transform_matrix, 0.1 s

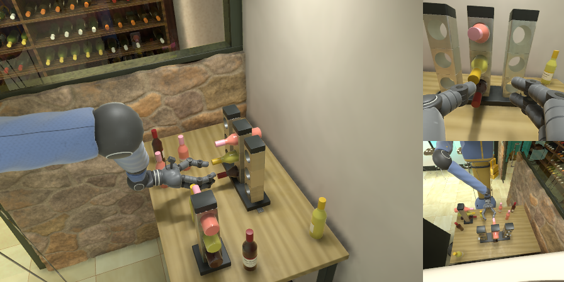R 888 65 156, 98 0 -19, 0 -100 0, 60, tips 0 -42 177, 15 40 178, -15 40 178. Base. Camera 688 -830 1010, 20 77 -61, 95 -31 -8
matrix: 0.191 -0.004 0.982 0.888 -0.003 -1.000 -0.004 0.065 0.982 -0.002 -0.191 0.156; gripper: 0.060; thumb: 0.000 -0.042 0.177; index: 0.015 0.040 0.178; middle: -0.015 0.040 0.178
base: 0.000 0.000 0.000

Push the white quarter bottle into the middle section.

matrix: 0.190 -0.004 0.982 0.899 -0.003 -1.000 -0.004 0.065 0.982 -0.002 -0.190 0.158; middle: -0.015 0.041 0.178
